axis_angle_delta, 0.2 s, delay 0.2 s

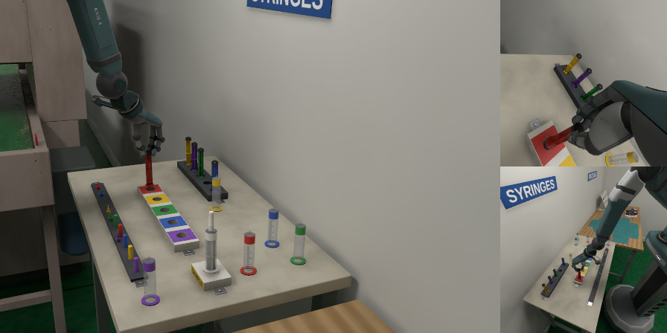R 571 62 135, 0 0 -100, 100 9 0, 10, tips 16 32 124, 24 57 125, 7 58 125. Base. Camera -145 -1120 597, 64 69 -34, 74 -67 3

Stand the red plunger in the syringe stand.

position: 0.1 -0.1 -1.1; rotation: 0.52 0.28 -0.81 0.7; gripper: 0.0; thumb: 0.2 2.5 -1.0; index: -0.3 -1.2 -0.4; middle: -0.2 -1.3 -0.6
base: 0.0 0.0 0.0
